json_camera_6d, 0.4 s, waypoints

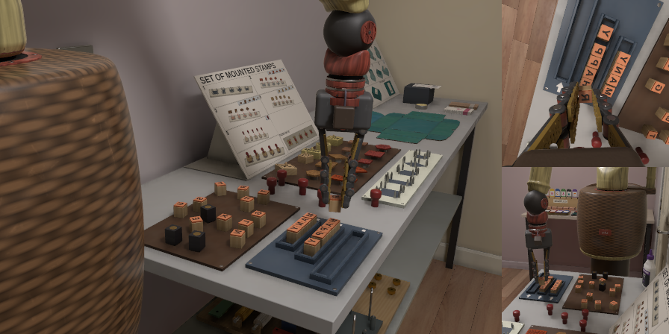R 151 46 865, -2 95 32, -99 -6 12, 19. Camera 395, 1 -95 -32
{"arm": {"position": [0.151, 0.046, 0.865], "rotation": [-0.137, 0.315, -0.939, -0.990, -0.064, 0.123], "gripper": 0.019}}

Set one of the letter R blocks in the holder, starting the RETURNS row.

{"arm": {"position": [0.185, 0.075, 0.837], "rotation": [-0.508, 0.269, -0.819, -0.861, -0.174, 0.477], "gripper": 0.012}}
